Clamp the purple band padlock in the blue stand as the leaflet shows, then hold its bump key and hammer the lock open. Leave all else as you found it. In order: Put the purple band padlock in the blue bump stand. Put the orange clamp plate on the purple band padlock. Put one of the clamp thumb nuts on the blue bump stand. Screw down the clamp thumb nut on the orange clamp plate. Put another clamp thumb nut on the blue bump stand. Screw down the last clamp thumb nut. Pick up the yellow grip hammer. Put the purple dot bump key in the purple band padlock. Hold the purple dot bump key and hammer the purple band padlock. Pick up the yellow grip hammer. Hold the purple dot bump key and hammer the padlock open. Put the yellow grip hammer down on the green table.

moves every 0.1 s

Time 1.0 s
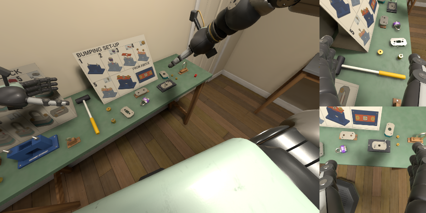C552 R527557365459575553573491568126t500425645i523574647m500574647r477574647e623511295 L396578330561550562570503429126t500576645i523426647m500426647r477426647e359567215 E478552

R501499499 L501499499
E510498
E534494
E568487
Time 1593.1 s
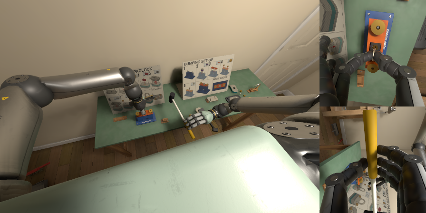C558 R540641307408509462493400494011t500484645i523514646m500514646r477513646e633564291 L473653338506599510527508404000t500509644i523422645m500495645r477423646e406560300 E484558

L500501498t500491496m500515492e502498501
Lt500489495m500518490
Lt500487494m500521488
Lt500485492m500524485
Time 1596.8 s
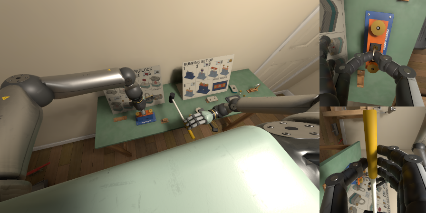C558 R540642307408509462493400494011t500484645i523514646m500513646r477513646e633565291 L474654338506599510527508404000t500508644i523422646m500495645r477422645e407560300 E484558

hold
L500499498
L500500498t500484491m500527483
Lt500485492m500525484r500501500
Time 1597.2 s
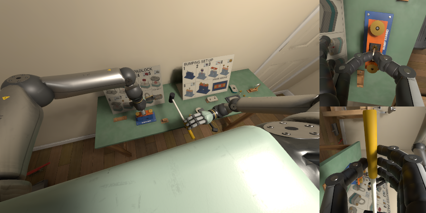C558 R540642307408509462493400494011t500484645i523514646m500513646r477513646e633565291 L474654338506599510527508404000t500508644i523422646m500495645r477422645e407560300 E484558

L500500498t500491496i500501500m500517491r500502501
Lt500490495m500518490r500501500
Lt500493497m500513493
Lt500490496m500516491
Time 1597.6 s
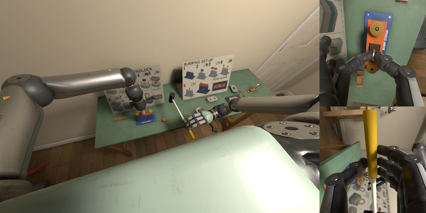C558 R540642307408509462493400494011t500484645i523514646m500513646r477513646e633565291 L474654338506599510527508404000t500509644i523424646m500495645r477424645e407560300 E484558

Lt500488494i500499500m500519489r500499500
L499501499t500485492m500524485
Lt500483491m500527483r500499500
L498500499t500481490m500529481
hold
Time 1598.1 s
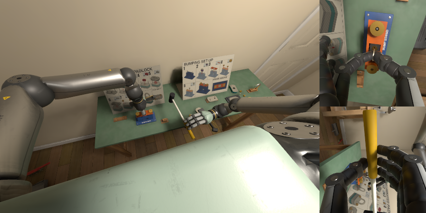C558 R540642307408509462493400494011t500484645i523514646m500513646r477513646e633565291 L474654338506599510527508404000t500509644i523422646m500496645r477422645e407560300 E484558

hold
L498500499
hold
hold
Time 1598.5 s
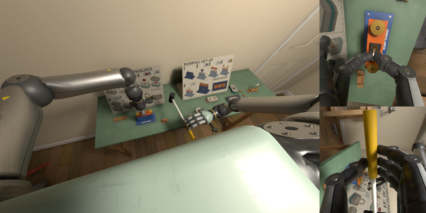C558 R540642307408509462493400494011t500484645i523514646m500513646r477513646e633565291 L474654338506599510527508404000t500508644i523422646m500496645r477422645e407560300 E484558

L498500498
hold
hold
hold
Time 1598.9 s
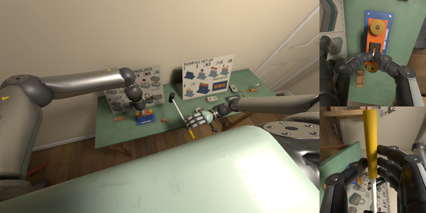C558 R540642307408509462493400494011t500484645i523514646m500513646r477513646e633565291 L473654338506599510527508404000t500508644i523422646m500496645r477422645e406560300 E484558

Rt500522489i500488496 L499500499
hold
hold
L500500498
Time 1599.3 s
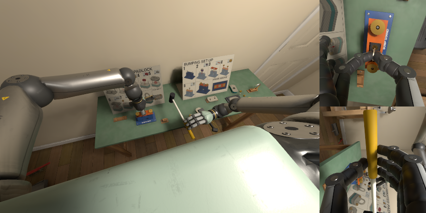C558 R540642307408509462493400494011t500484645i523515646m500514646r477513646e633565291 L473654338506599510527508404000t500508644i523422646m500496645r477422645e406560300 E484558

L499500498
L498501499
hold
L499501497
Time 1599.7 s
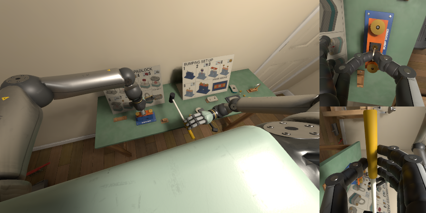C558 R540642307408509462493400494011t500484645i523515646m500514646r477513646e633565291 L473654338506599510527508404000t500508644i523422646m500496645r477422645e406560300 E484558

L500501498
L499502500
hold
L499502498
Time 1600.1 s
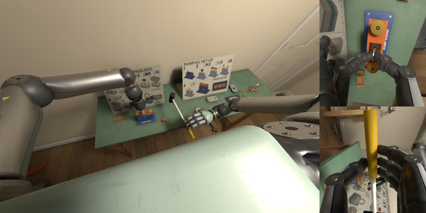C558 R540642307408509462493400494011t500484645i523515646m500514646r477513646e633565291 L473654338506599510527508404000t500508644i523422646m500495645r477422645e406560300 E484558

hold
hold
hold
L498501498
L498499498
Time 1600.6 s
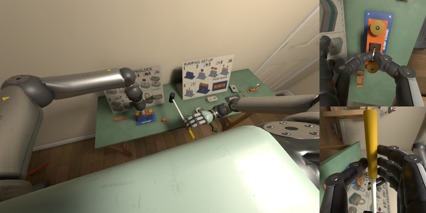C558 R540642307408509462493400494011t500484645i523515646m500514646r477513646e633565291 L473654338506599510527508404000t500508644i523422646m500495645r477422645e406560300 E484558

L499497498
L500497499
Lt500487493m500522487r500501500
Lt500492497i500501500m500514493r500502501
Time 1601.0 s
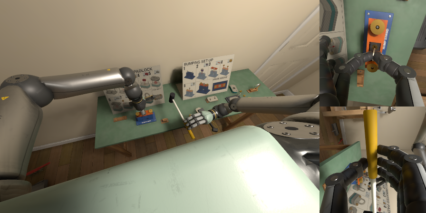C558 R540642307408509462493400494011t500484645i523515646m500514646r477513646e633565291 L473654338506599510527508404000t500508644i523422646m500495645r477423645e406560300 E484558

Lt500493497m500513494r500501500
hold
Lr500499500
hold
hold
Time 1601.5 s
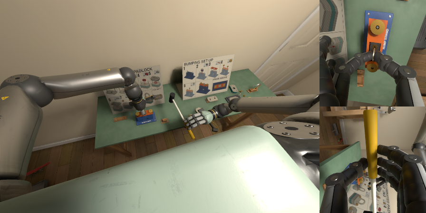C558 R540642307408509462493400494011t500484645i523515646m500514646r477513646e633565291 L473653338506599510527508404000t500509644i523424646m500495645r477423646e406560300 E484558

hold
L499500499
hold
L499501498
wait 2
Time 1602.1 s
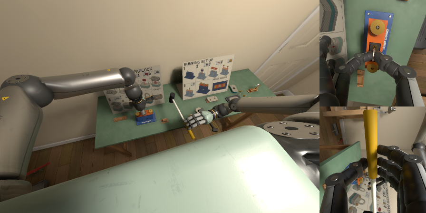C558 R540642307408509462493400494011t500484645i523515646m500514646r477513646e633565291 L473654338506599510527508404000t500509644i523424646m500495645r477423646e406560300 E484558

Lt500490495i500499499m500517491r500500499
Lt500492497m500513493
L500499499t500490495m500516491
L500498499t500491496m500515492r500499500
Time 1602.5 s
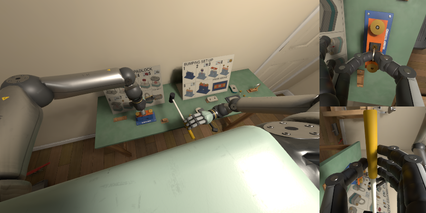C558 R540642307408509462493400494011t500484645i523515646m500514646r477513646e633565291 L474654338506599510527508404000t500509644i523423645m500495645r477423645e406560300 E484558

L500497499t500492497m500513494
hold
L500499498m500513493
L500500498
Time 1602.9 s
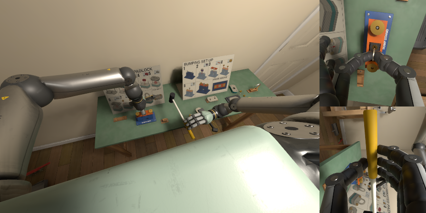C558 R540642307408509462493400494011t500484645i523515646m500514646r477513646e633565291 L474653338506599510527508404000t500509644i523423645m500495645r477422645e407560300 E484558

hold
L500501499
hold
hold
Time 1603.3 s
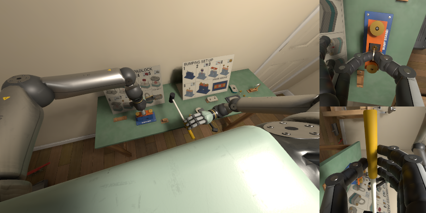C558 R540642307408509462493400494011t500484645i523515646m500514646r477513646e633565291 L474654338506599510527508404000t500509644i523423645m500495645r477422645e407560300 E484558

hold
L499498499
L499497499
L499497498
L499499498
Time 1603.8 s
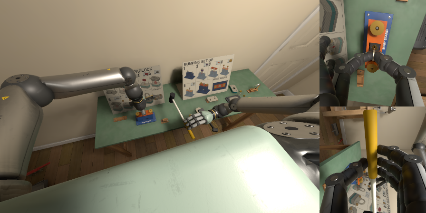C558 R540642307408509462493400494011t500484645i523515646m500514646r477513646e633565291 L474653338506599510527508404000t500509644i523423645m500495645r477422645e407560300 E484558

hold
L499501499
hold
L499501498
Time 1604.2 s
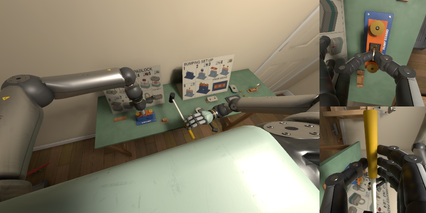C558 R540642307408509462493400494011t500484645i523515646m500514646r477513646e633565291 L474654338506599510527508404000t500509644i523423645m500495645r477422645e407560300 E484558

hold
hold
Lt500489495m500516492
Lt500492496m500513494
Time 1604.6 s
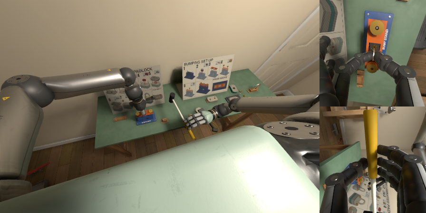C558 R540642307408509462493400494011t500484645i523515646m500514646r477513646e633565291 L474654338506599510527508404000t500509644i523423645m500495645r477422645e407560300 E484558

hold
L499498499t500491496m500515493
L499497499t500489494m500518490
Lt500492496i500500501m500513493r500501500
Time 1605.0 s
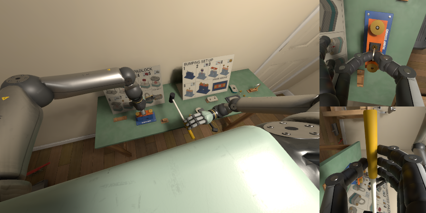C558 R540642307408509462493400494011t500484645i523515646m500514646r477513646e633565291 L474653338506599510527508404000t500509644i523423645m500495645r477422645e407560300 E484558

hold
L500500498
hold
L500501498
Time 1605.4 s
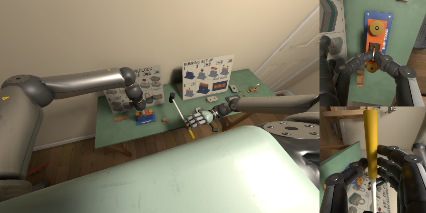C558 R540642307408509462493400494011t500484645i523515646m500514646r477513646e633565291 L474654338506599510527508404000t500509644i523422646m500495645r477423645e407560300 E484558

L499501499
L499500499
hold
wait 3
L499500499
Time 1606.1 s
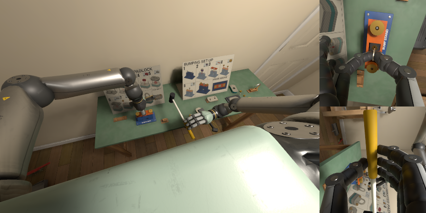C558 R540642307408509462493400494011t500484645i523515646m500514646r477513646e633565291 L474654338506599510527508404000t500509644i523423646m500495645r477423645e407560300 E484558

hold
hold
L499499499t500490496i500500499m500516492r500499500
L499498499t500488494m500519489
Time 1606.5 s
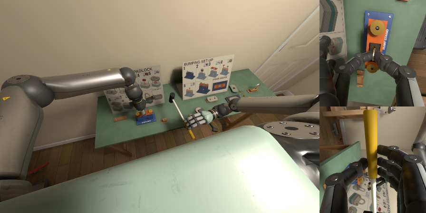C558 R540642307408509462493400494011t500484645i523515646m500514646r477513646e633565291 L474654338506599510527508404000t500509644i523423645m500495645r477422645e407560300 E484558

Lt500489495m500517491
Lt500492497m500513494r500501500
hold
L500500499
Lr500499500
L499501499
